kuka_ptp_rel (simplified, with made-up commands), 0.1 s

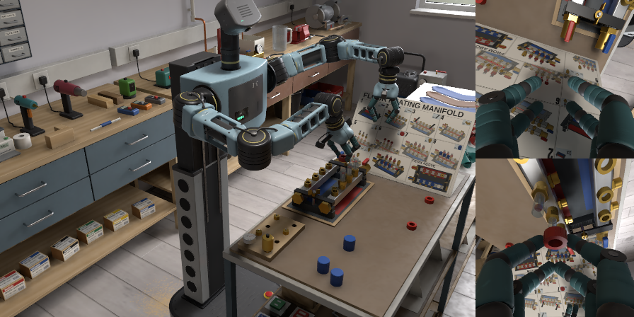R joints 81 15 -79 99 -104 72 105, 443 115 183, 16 44 -88, -93 37 2, 22, tips 19 -18 130, 19 20 131, -19 6 127, -19 -6 127. L joints 118 69 -108 99 -79 96 -136, 463 360 230, 0 0 -100, -97 -26 0, 31, tips 19 23 131, 19 -24 131, -19 -23 131, -19 23 131. Torso joints 738. Base. Camera 996 -1211 889, -54 71 -46, 80 60 -2

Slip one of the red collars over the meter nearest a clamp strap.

R: PTP_REL {A1 -0.60, A2 -2.59, A3 -0.72, A4 -2.94, A5 -1.54, A6 -1.36, A7 1.15}
R: GRIP(7.2)
R: SET_thumb({thumb_x 0.0, thumb_y -1.0, thumb_z 1.1})
L: PTP_REL {A1 0.02, A2 -0.06, A3 0.01, A4 0.05, A5 0.01, A6 0.02, A7 0.11}
